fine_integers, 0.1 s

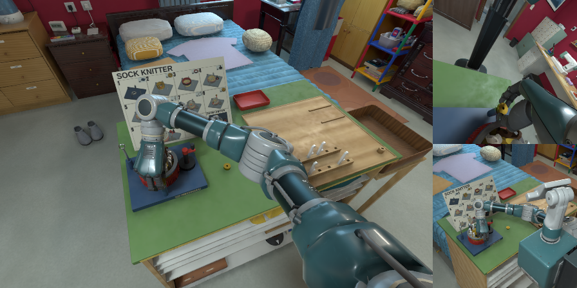R 519 6 100, 0 1 -100, -90 44 0, 18, tips 15 29 124, 24 63 126, 6 62 125, -10 41 57, -22 41 51. Base. Head -20 47. Camera 129 -28 649, 64 -23 -73, -34 -94 0
51941,642,9993,-16569,26651,93,1798,1485,2911,12429,2410,6263,12573,583,6155,12508,-1025,4101,5669,-2163,4143,5148,0,0,0,-3487,8213

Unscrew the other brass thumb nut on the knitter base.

51961,578,9937,-16517,26691,30,316,1617,4113,12078,2259,5561,12373,577,5653,12307,-1022,4296,5575,-2141,4191,5103,9,-12,4,-3492,8214
